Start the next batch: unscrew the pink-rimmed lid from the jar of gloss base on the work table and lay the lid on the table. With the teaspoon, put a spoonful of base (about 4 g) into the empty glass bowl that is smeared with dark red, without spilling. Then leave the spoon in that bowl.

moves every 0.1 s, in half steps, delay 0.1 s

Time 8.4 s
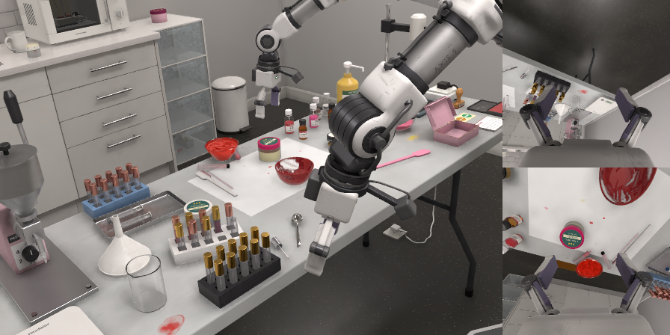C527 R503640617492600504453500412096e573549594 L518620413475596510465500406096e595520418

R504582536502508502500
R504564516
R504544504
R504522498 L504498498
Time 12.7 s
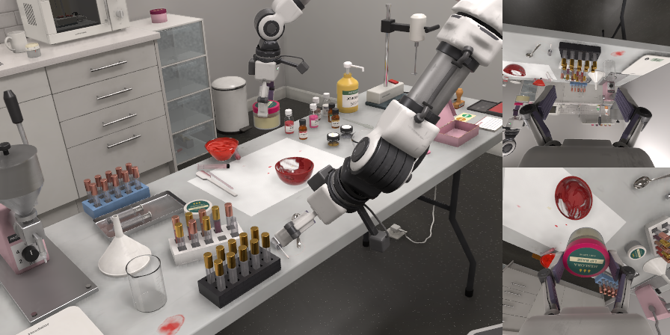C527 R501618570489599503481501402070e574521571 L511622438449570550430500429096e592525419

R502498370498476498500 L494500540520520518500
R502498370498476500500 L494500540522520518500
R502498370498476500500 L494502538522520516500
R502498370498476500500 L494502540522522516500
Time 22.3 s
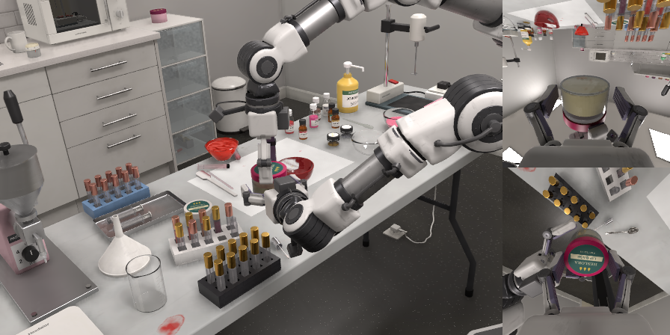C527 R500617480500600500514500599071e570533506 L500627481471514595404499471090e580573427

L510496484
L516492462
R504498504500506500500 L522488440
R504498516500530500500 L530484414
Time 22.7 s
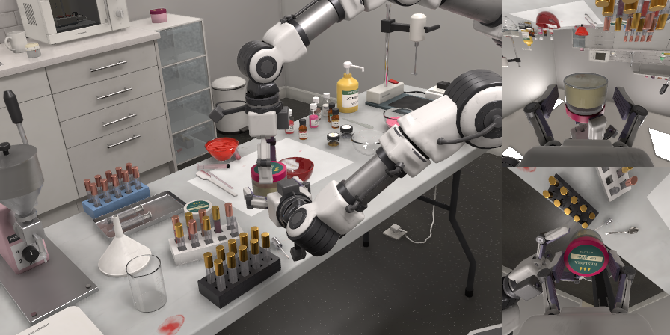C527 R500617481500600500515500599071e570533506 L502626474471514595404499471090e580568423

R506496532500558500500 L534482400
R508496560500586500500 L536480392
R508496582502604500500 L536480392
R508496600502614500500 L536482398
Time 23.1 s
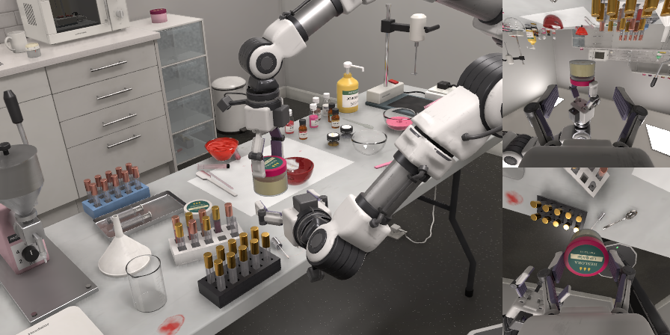C527 R501617491500600500565500576071e570528513 L508623453471514595405499470090e581560410

R508496608502618500500 L532484404
R508496608502616500500 L526486426
R508496608502616500500 L518490450
R508498610502618500500 L510494474
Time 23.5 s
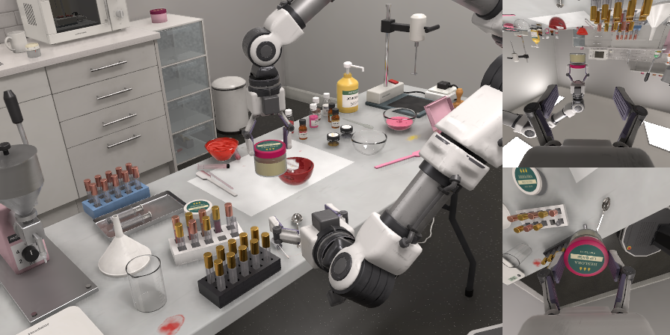C527 R502617513500600499600500504071e569522528 L513620438471514595404499471090e584556399

R508498610502618500500 L506498490
R506498610502618500500
R506496608502618500500
R508498608502616498500
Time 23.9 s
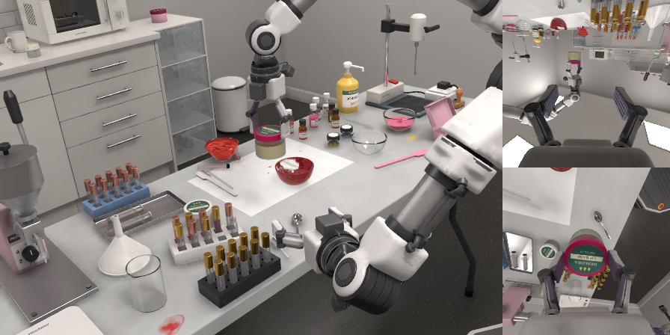C527 R503617535500600499571500429071e569519545 L514620436471514595404499471090e584556398

R508496610502618498500
R508496610502620500500
R508496608502618500500
R508498608502616500500
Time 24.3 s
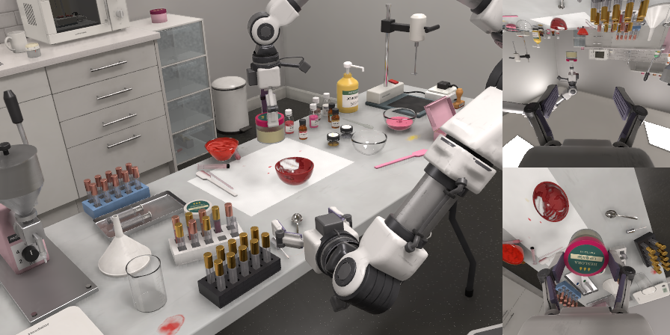C527 R504617557500600499495499400071e571520563 L514620436471514595404499471090e584556398

R508496610502618498500
R508496608504618498500
R508496608504618500500
R508496606504618500500
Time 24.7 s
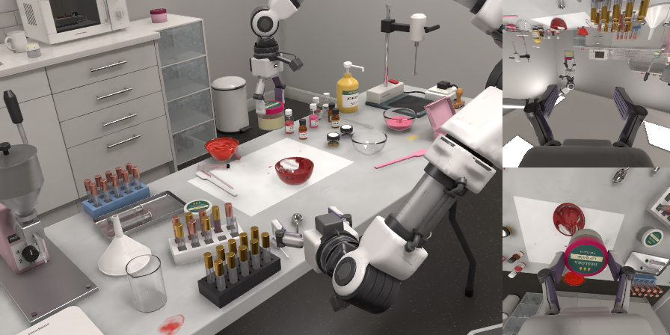C527 R505617579500600499423500436071e575524578 L514620437471514595404499471090e584556398

R508500606502618500500
R508510602502616500500
R506526592502610500500
R506548572504592500500
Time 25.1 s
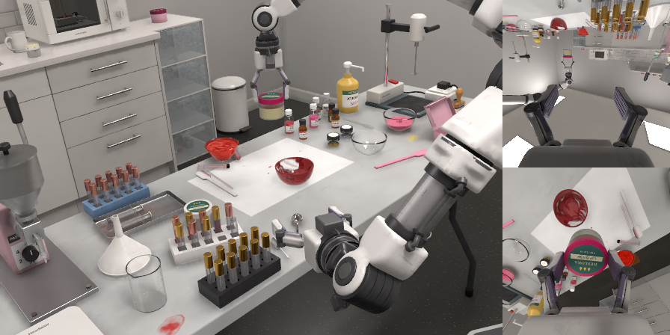C527 R506620600500600499401500512071e577531590 L514620437471514595404499471090e584556398

R506572548504568500500 L502498498
R504592522502536500500
R504604508500514500500
R502608502
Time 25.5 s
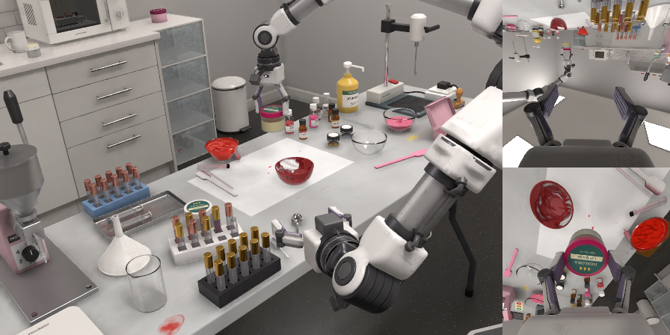C527 R506638606501600499410501543071e572543591 L514620436471514595404499471090e584556398

R504608500
R504598498
R504584496
R502558498
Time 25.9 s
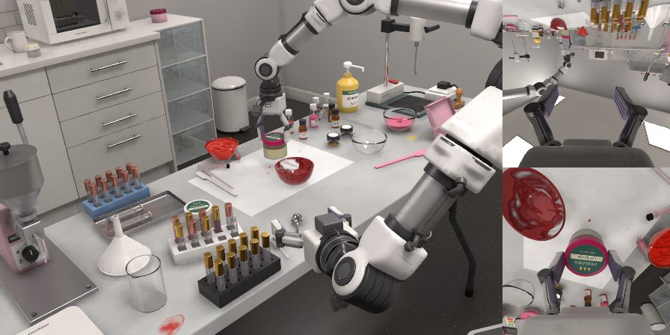C527 R506659606501600499410501543071e566557587 L514620437471514595404499471090e584556398

R502538498
R504524498
R504518498
R504512498
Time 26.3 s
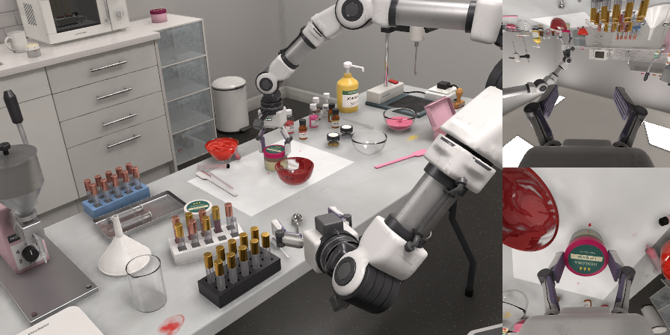C527 R506665607500600499410500543071e565562586 L514620436471514595404499471090e584556398

R504514498
R504516498
R504518498
hold
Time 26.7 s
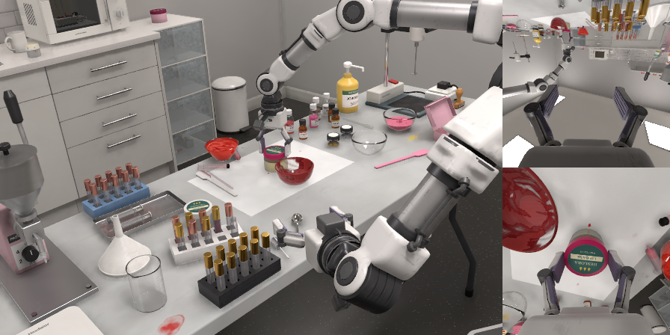C527 R506665607500600500410500543071e565563585 L514620436471514595404499471090e584556398

hold
hold
hold
L498500502
L496500502
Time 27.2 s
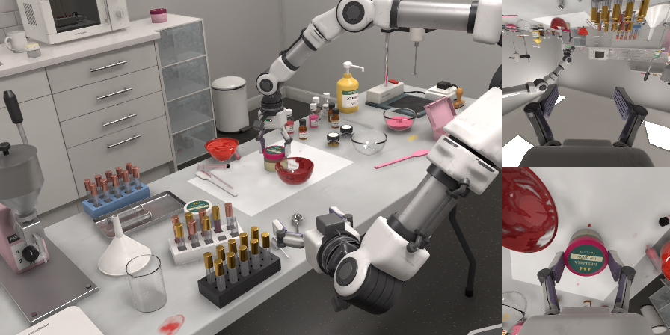C527 R506665606500600500410500543071e565563585 L514620436471514595404499471090e584557398

hold
hold
hold
R504520498500490500500
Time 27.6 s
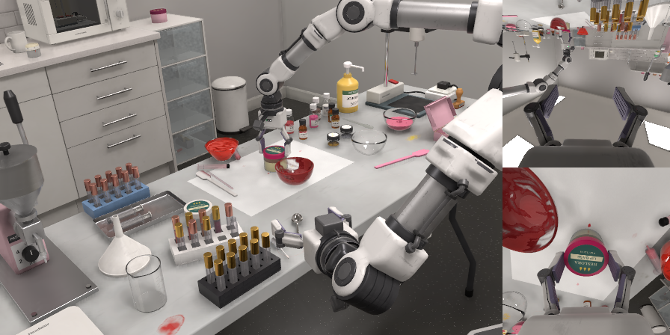C527 R506665606500600500410500543071e565563585 L514620436471514595404499471090e584557398

R504520498500474500500
R504520500500442498500
R506520500500412500500
R506520500500392500500
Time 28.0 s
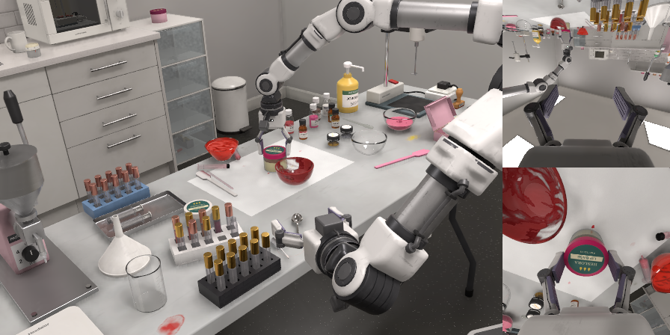C527 R506665606500600500400500507071e564564585 L514620436471514595404499471090e584557398

R506520500500386500500 L500500502
R504520500500382500500
R504520500500380500500
R504520500500380500500
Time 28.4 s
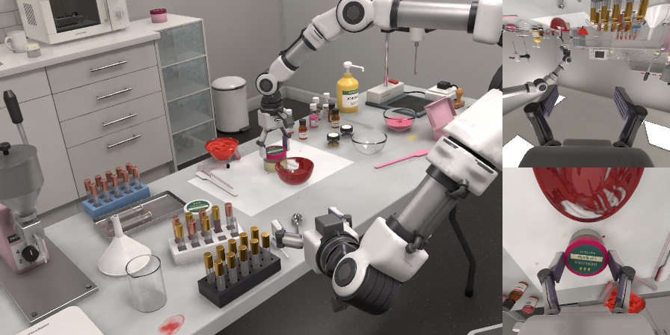C527 R506665606500600500426500432071e564564585 L514620436471514595404499471090e584557398

R504522500500382500500
R504522500500380500500
R504522500498380500500
R504522500498382500500
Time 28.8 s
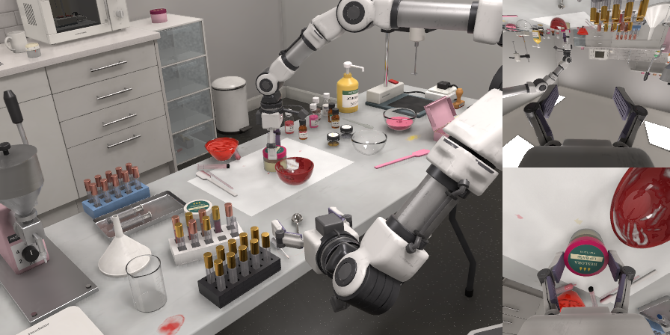C527 R506665606500600500500500400071e564564585 L514620436471514595404499471090e584557398

R506522500498382500500
R504522500498380500500
R506522500498380500500
R506522500498380500500
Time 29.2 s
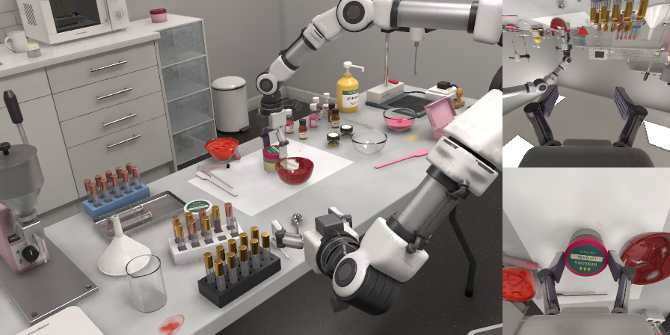C527 R506665606500600500573501432071e564563585 L514620436471514595404499471090e584557398

R506522500498380498500
R506522498498380498500
R506522498498380498500
R506522500498380498500
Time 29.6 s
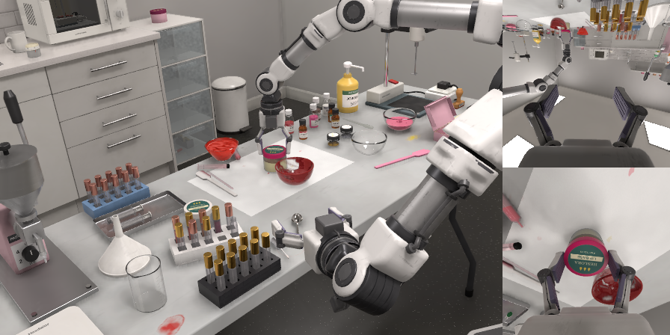C527 R505665606499600500600500509071e564563585 L514620436471514595404499471090e584557398

R506522500500382498500
R506522500500390498500
R508522500500406498500
R508518500500436498500
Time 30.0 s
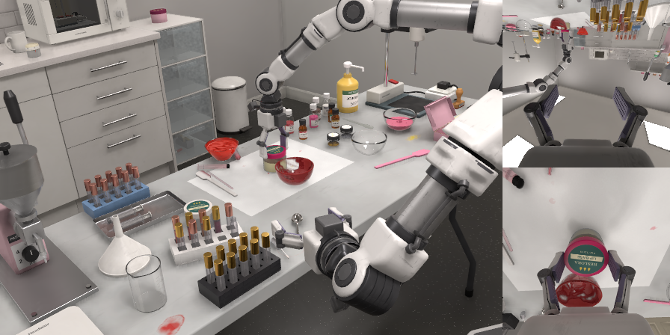C527 R505665606499600500567500574071e564563585 L514620436471514595404499471090e584557398

R508514502500466498500
R508502502
R508488502
R506474500
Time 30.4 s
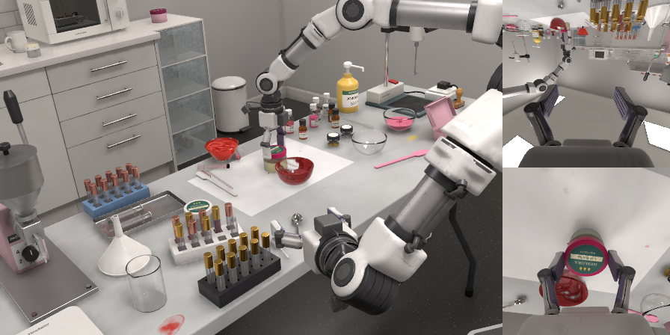C527 R506665606500600500555500583071e565561586 L513621437471514595404500471090e584557398

R504464498
R506470496
R506482498
R504492500
